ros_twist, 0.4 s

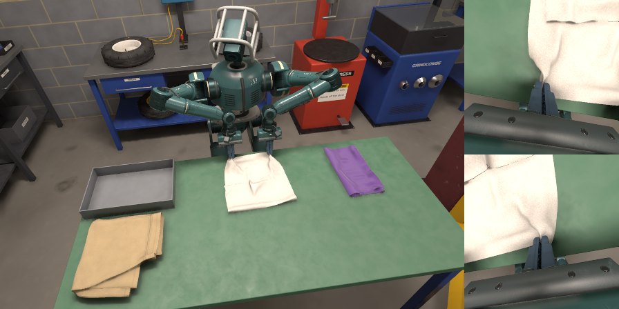R 351 -108 855, 23 0 -97, -6 -100 -1, 3. L 365 80 853, 23 -2 -97, -7 -100 0, 3. Base. Camera 1357 -256 1823, -72 11 -69, 19 98 -5

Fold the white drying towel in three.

right_twist: {linear: {x: 0.033, y: -0.005, z: 0.058}, angular: {x: 0.02, y: 0.49, z: 0.01}}
right_gripper: {position: 0.005}
left_twist: {linear: {x: 0.026, y: 0.003, z: 0.059}, angular: {x: 0.04, y: 0.50, z: 0.01}}
left_gripper: {position: 0.005}
cmd_vel: {linear: {x: 0.000, y: 0.000}, angular: {z: 0.000}}
